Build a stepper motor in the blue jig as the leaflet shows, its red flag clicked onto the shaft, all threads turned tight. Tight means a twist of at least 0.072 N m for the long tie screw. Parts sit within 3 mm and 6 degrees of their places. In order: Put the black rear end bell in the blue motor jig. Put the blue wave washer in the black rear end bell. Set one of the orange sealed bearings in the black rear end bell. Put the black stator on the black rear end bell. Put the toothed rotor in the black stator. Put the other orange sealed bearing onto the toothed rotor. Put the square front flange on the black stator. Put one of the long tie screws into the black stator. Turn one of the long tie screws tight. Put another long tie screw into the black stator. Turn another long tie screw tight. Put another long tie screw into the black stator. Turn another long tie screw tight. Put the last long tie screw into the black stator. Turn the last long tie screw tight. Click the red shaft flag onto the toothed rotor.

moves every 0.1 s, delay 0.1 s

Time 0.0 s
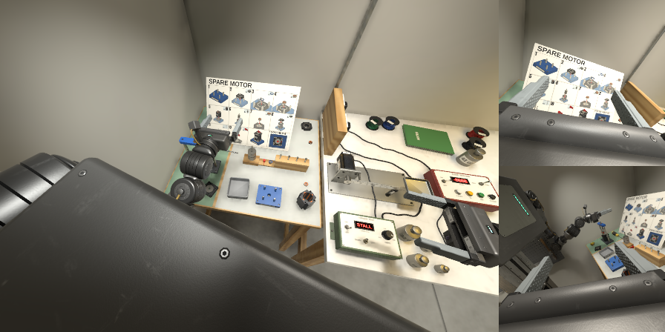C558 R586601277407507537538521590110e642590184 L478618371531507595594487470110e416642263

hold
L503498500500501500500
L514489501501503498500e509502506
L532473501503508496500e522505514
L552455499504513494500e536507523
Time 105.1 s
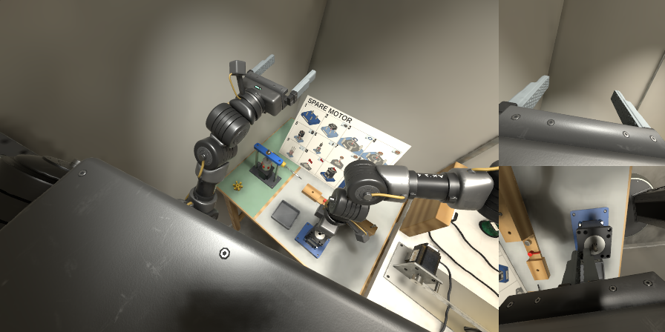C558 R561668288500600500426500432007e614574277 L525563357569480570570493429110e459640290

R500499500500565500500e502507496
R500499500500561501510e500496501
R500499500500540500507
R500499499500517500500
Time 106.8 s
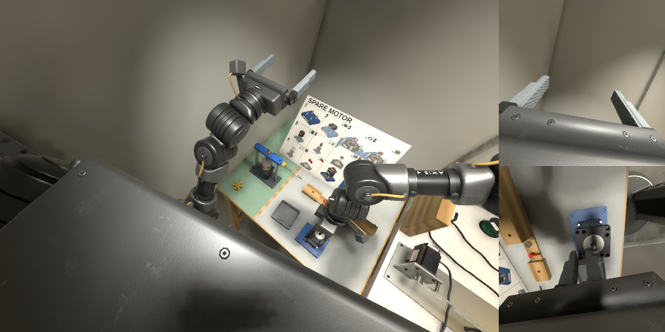C558 R561668288500600500458500409014e613569280 L525563357569480570570493429110e459640290

R500500500501436500500
R499500500500436500500e496490505
R500500500500435500500
R500499500500435500500
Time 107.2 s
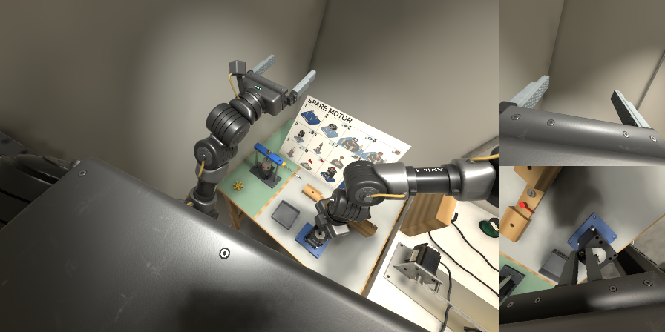C558 R560668288500600500533500406014e612566281 L525563357569480570570493429110e459640290

R500500500500435500500e495490505
R500500500500435500500
R500500500501435500500e499500500
R500499500501436500500
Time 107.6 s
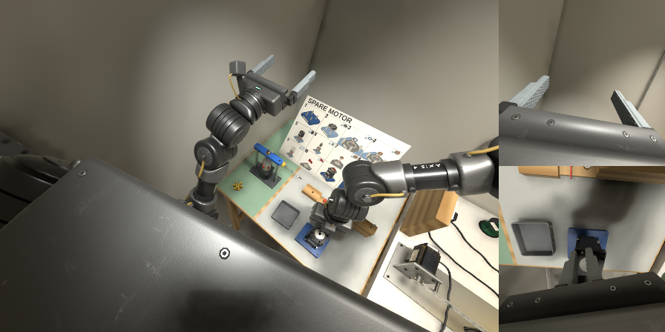C558 R560669288500600500594500467014e609562284 L525563357569480570570493429110e459640289

R500500499500435500500
R500500499500435499500e500502500
R500500500500435499500
R500500500500436500500
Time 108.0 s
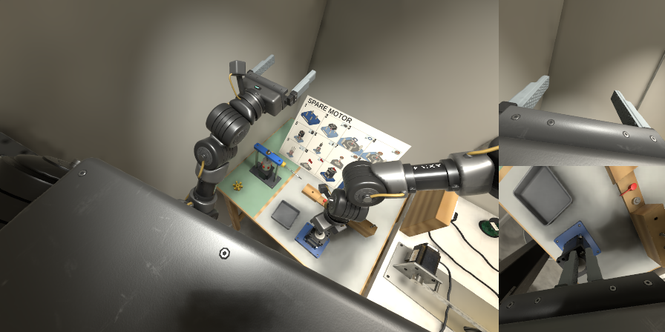C558 R560668288500600500578500562014e610563283 L525563357569480570570493429110e459640290

R500500500500436500500e501501499
R500499500500436500500
R500500500500435500500
R500500500500435500500e502501499
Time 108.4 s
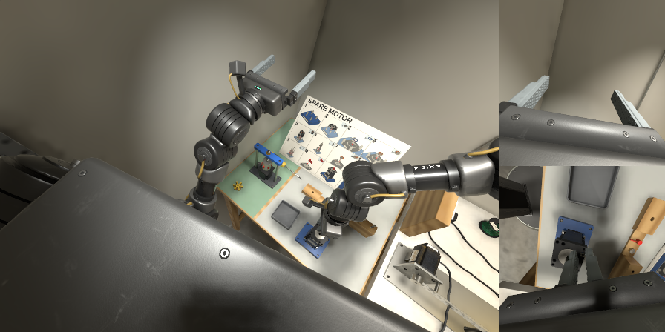C558 R560668288500600500502500600014e609562284 L525563357569480570570493429110e459640289

R500500500500436500500
R500500500500436500500
R500500500500440499500
R500499500500460500500
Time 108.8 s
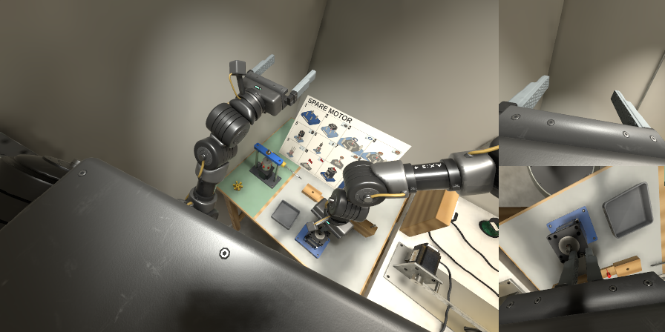C558 R560668288500600500424500566014e609561284 L525563357569480570570493429110e459640290

R500499500500483500486
hold
hold
hold
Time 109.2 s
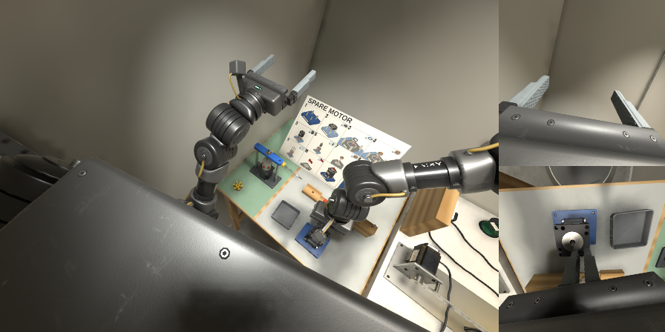C558 R561668288500600500415500553008e609560284 L525563357569480570570493429110e459640290

hold
hold
R499500500500525500500
R499500500500549500500
R499500500500563500500
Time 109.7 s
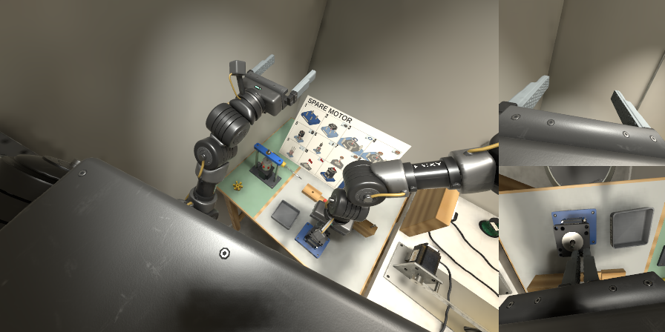C558 R561668288500600500428500570007e609562284 L525563357569480570570493429110e459640290

R499500500500565501500
R499500500501565501500
R499500500501565501500
R500500500500564500500
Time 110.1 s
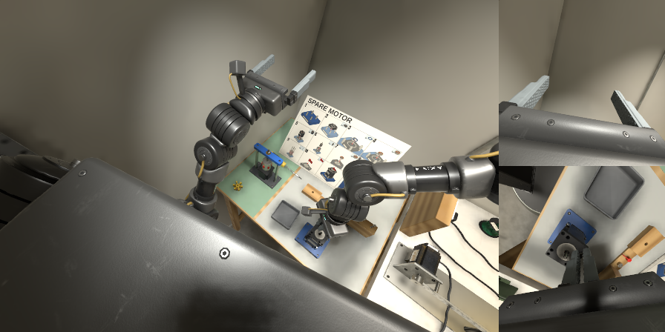C558 R561668288500600500498500600007e611565282 L525563357569480570570493429110e459640290

R499500500500565500500e503507497
R499500500500564500500
R499500500500564501500
R499500500500564501500
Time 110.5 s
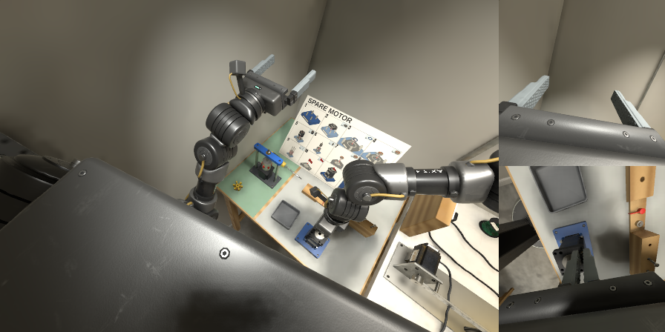C558 R561668288500600500583499556007e613570279 L525563357569480570570493429110e459640290

R499500499500565501500
R499500499500565500500e501507497
R499500499500565500500
R499500499500565500500
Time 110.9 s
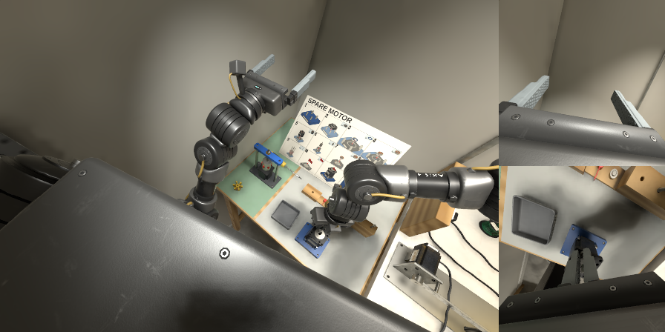C558 R561668288500600501596500471007e614573278 L525563357569480570570493429110e459640289

R499500499500565501500e500499500
R499500500500564501500
R499500500500564501500e500500500
R499500500500564500500
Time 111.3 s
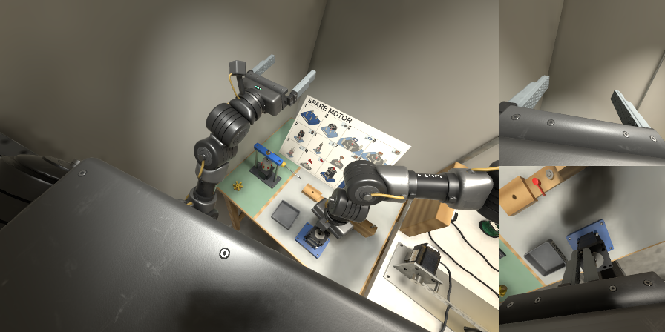C558 R561668288500600501538501407007e614574277 L525563357569480570570493429110e459640290

R499500500500565501500e499496502
R499500500500565501500
R499500500500565501500
R499500500500564500500e500503499
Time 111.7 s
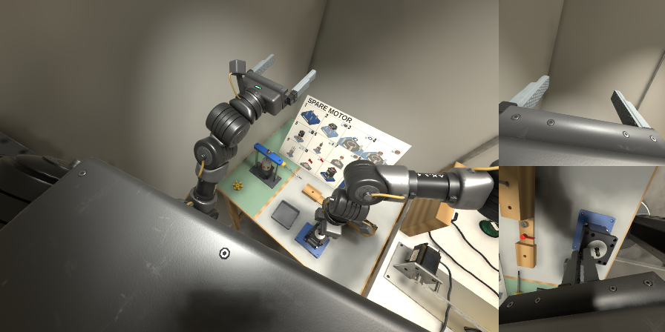C558 R561668288500600501452501413007e615574277 L525563357569480570570493429110e459640290

R499500500500564501500e500494502
R499500500500565501500
R499500500500561501510
R499500500500540500507
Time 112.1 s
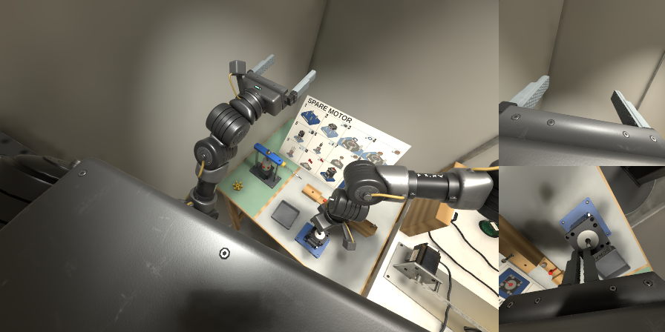C558 R561668288500600501404500471007e614573278 L525563357569480570570493429110e459640290

R500500500500517500500
hold
hold
hold
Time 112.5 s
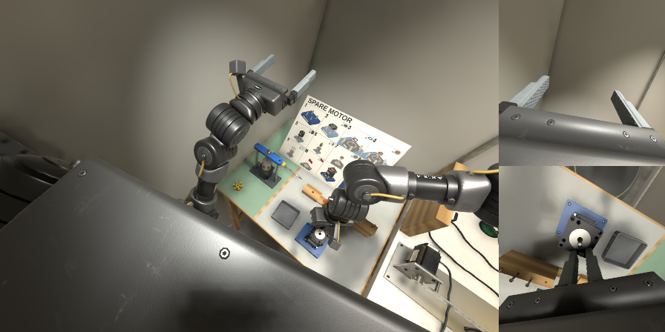C558 R561668288500600501400500507014e615575277 L525563357569480570570493429110e459640290

hold
hold
R500499499500476500500e499493503
R500499499500451500500
R500499500500437500500
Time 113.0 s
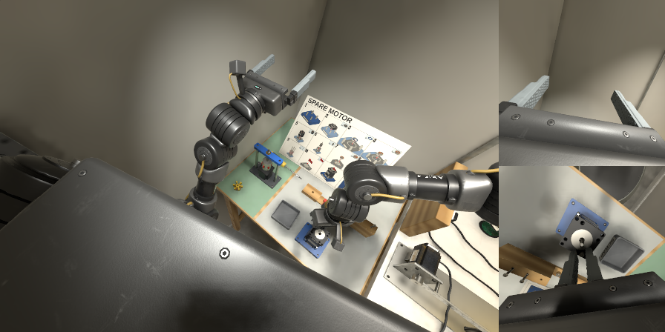C558 R561668288500600501403500476014e615573277 L525563357569480570570493429110e459640290

R499500500500435500500e496491505
R500500500500435500500
R500500500500436499500
R500500500500436499500
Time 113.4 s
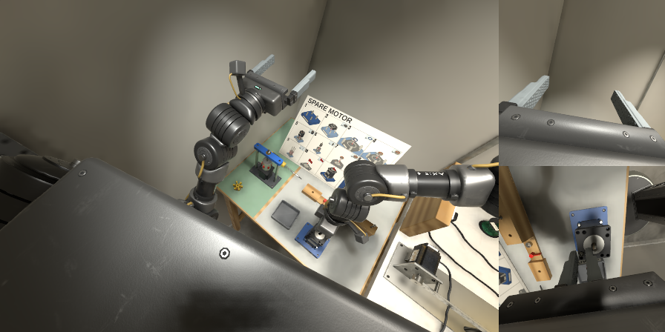C558 R561668288500600500448500414014e614571279 L525563357569480570570493429110e459640289

R500500500500436500500e496490505
R500500500500436500500
R500500500500436500500
R500500500500435500500e495491505
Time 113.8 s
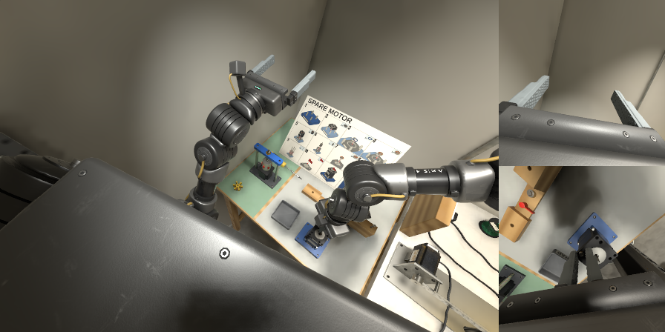C558 R560668288500600500533500406014e612568281 L525563357569480570570493429110e459640289

R500499500500435500500
R500500500500435500500
R500499500500436500500e494488506
R500500500500436500500e498496502
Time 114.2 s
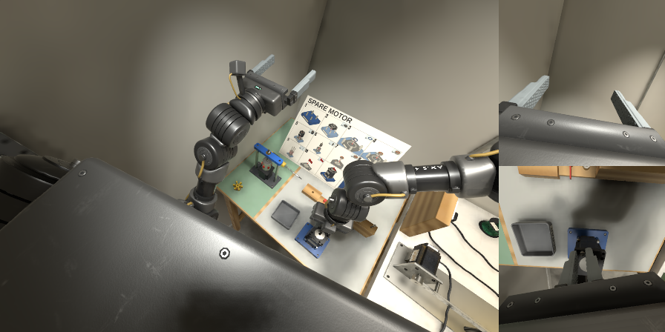C558 R561668288500600500594500467014e611564282 L525563357569480570570493429110e459640289

R499500500501435500500
R500500499501435500500
R500500499500435500500e498499501
R500499500500436499500e502505498
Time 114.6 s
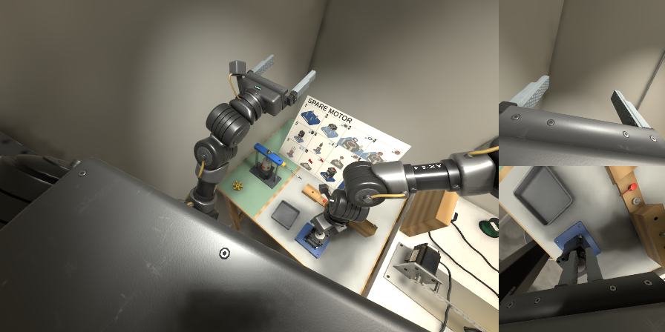C558 R561668288500600501585500552014e610562283 L525563357569480570570493429110e459640289

R500500500500436500500
R501500500500436500500
R500500500500435500500e499500500
R500500500500435499500
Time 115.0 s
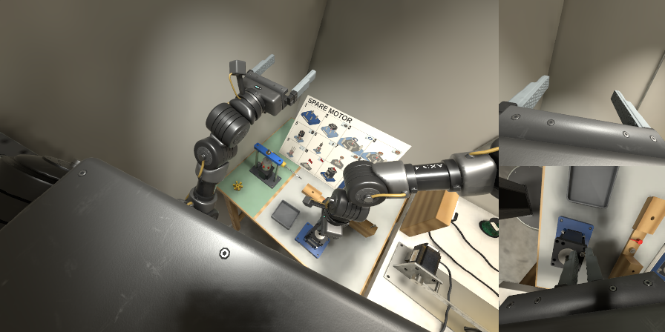C558 R561668288500600500513500599014e610562283 L525563357569480570570493429110e459640290

R500500500500436500500
R500500500500436500500
R500500500500440500500
R500500500500460500500
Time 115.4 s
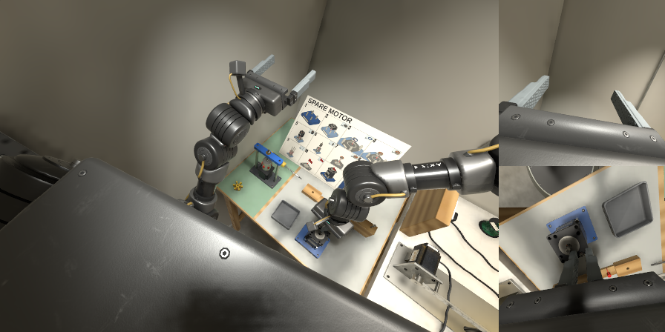C558 R561668288500600500425500566014e609560284 L525563357569480570570493429110e459640289

R500499500500483500486
hold
hold
hold
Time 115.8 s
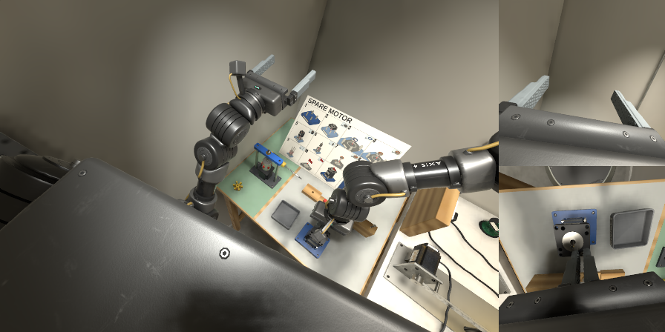C558 R561668288500600501416500554007e608560285 L525563357569480570570493429110e459640289

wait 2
R499500500500525500500
R499500500500549500500
R500500500500564500500
R500500500500564501500e505508495
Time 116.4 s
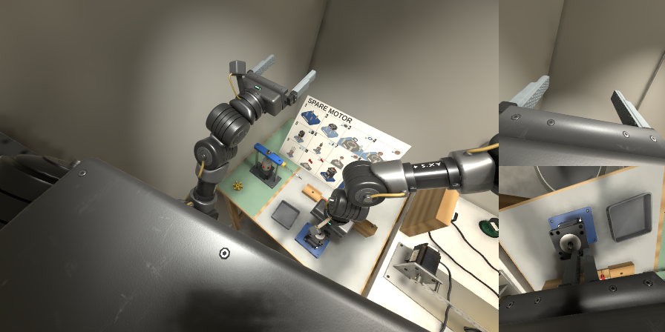C558 R561668288500600500446500584007e610562283 L525563357569480570570493429110e459640289

R500500500500564501500
R500500499500564500500
R500500499500565500500
R500500499500565500500
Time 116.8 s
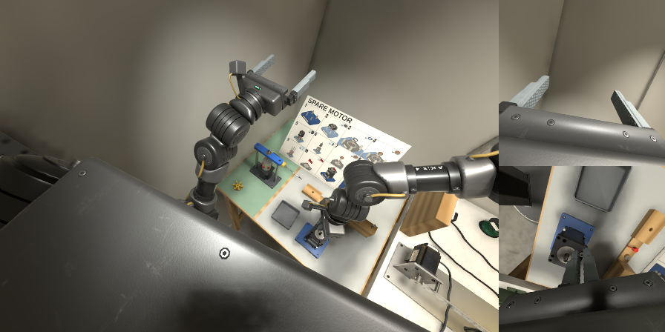C558 R561668288500600500531500595007e612566281 L525563357569480570570493429110e459640289

R499500499500565500500e504508496
R499500499500565500500
R499500499500564500500
R499500499500564500500
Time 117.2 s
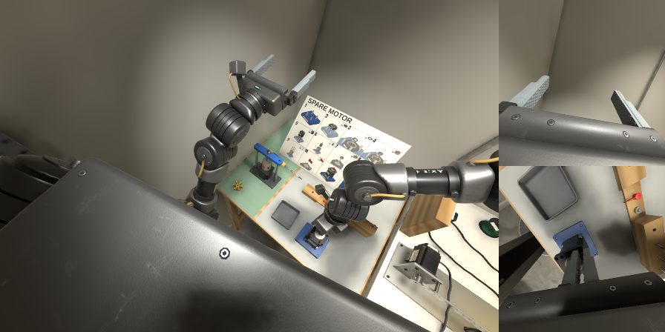C558 R561668288500600500593500536007e613570279 L525563357569480570570493429110e459640289

R499500499500564501500e503507496
R499500499500565501500
R499500499500565500500
R499500499500564500500
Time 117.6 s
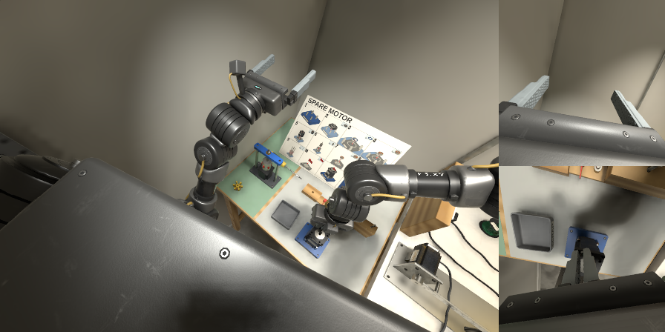C558 R561668288500600501587500450007e614573278 L525563357569480570570493429110e459640290

R499500499500564501500e501503498
R499500499500564501500e500496501
R499499499500564501500
R499499499500564500500
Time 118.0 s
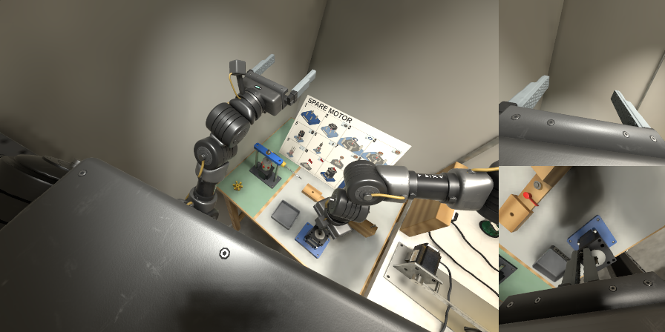C558 R561668288500600501527501404007e614573277 L525563357569480570570493429110e459640290

R499499500500564501500e500502499
R499500500500565501500e499494503
R499499500500565501500
R499499500500565501500
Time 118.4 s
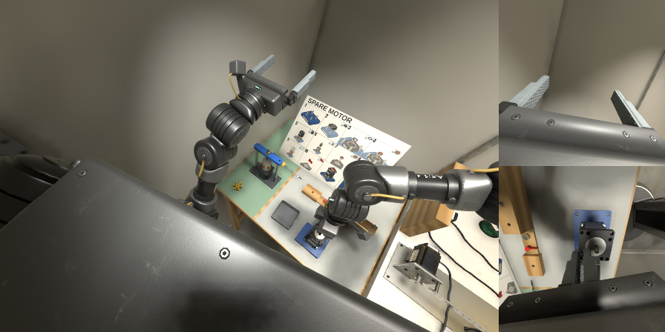C558 R560668288500600501434501425007e614574278 L525563357569480570570493429110e459640290

R499499500500564501500e504507495
R499499500500560501510e501501499
R499499500500540500507
R499499500500517500500
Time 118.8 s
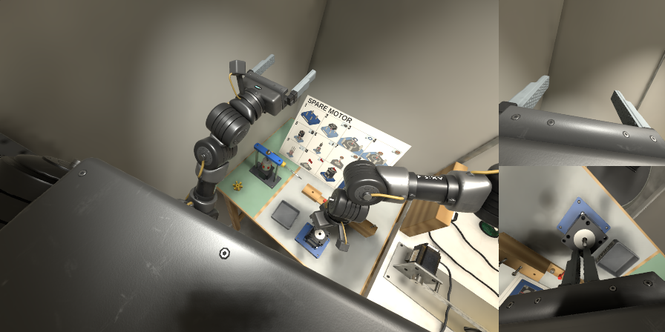C558 R560668288500600501400500491007e614575277 L525563357569480570570493429110e459640290

hold
hold
hold
R501500499
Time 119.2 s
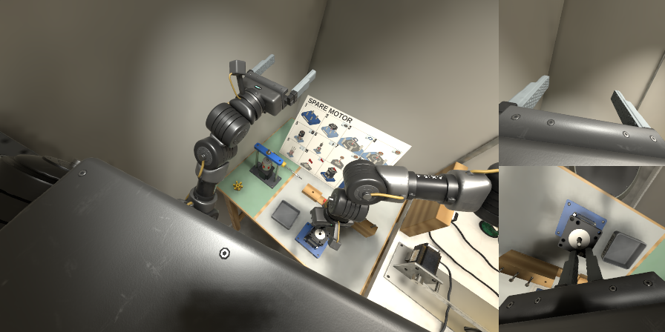C558 R560668288500600501400500506014e615575277 L525563357569480570570493429110e459640290

hold
hold
hold
R500501501500477500500
